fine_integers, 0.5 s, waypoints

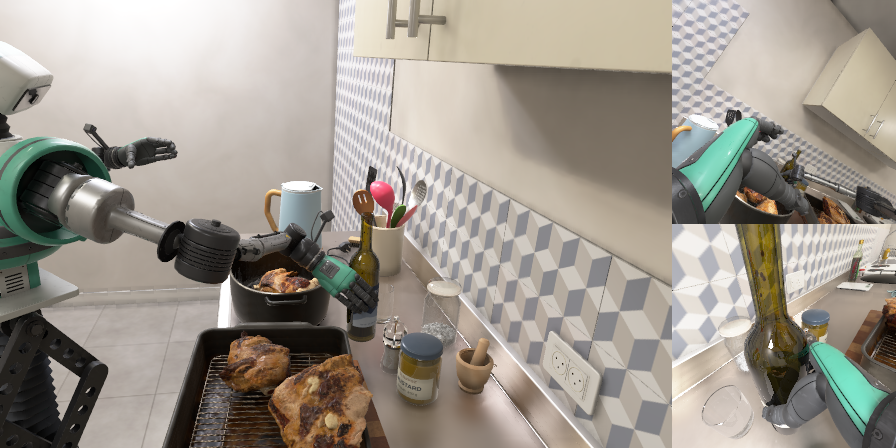R 523 -569 119, 62 -28 -74, -37 -93 4, 64, tips 19 6 125, 20 84 125, 4 85 126, -14 81 121, -27 81 109. L 401 56 388, -33 -94 -8, -84 33 -43, 96, tips 15 12 123, 21 -106 124, 4 -106 125, -13 -107 122, -28 -104 102. Camera -410 -1113 664, 78 53 -32, 57 -82 4
52256,-56855,11888,27297,-4969,10490,6369,1941,615,12455,2031,8434,12548,355,8534,12561,-1364,8096,12123,-2734,8105,10884,40102,5631,38768,7011,-16684,12492,9600,1504,1195,12310,2112,-10563,12425,396,-10616,12531,-1257,-10692,12153,-2815,-10438,10222

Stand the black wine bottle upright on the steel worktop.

52398,-56871,11348,27418,-4991,10213,4911,2051,4618,11655,2092,6497,12262,464,7410,12340,-1301,7636,12064,-2731,8089,10886,40027,5719,38789,7004,-16679,12503,9600,1504,1195,12310,2112,-10563,12425,396,-10616,12531,-1257,-10692,12153,-2815,-10438,10222
